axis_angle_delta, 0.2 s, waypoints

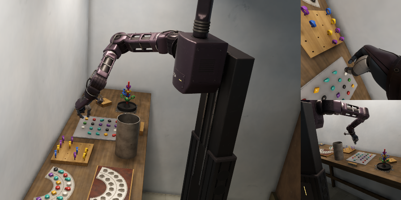R 463 -254 981, -26 -25 -93, 97 -11 -24, 5, tips 13 27 105, 13 52 105, 6 36 62, -8 34 55, -18 33 50. Base. Camera 683 1199 1740, -32 -86 -41, -95 31 10

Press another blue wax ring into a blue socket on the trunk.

position: 2.1 5.9 -0.7; rotation: 0.20 -0.94 0.26 5.7; gripper: 0.5; thumb: 0.0 0.0 0.0; index: 0.0 0.1 0.0; middle: -0.1 0.0 0.0; ring: 0.0 0.0 0.0; little: 0.0 0.0 0.0
base: 0.0 0.0 0.0
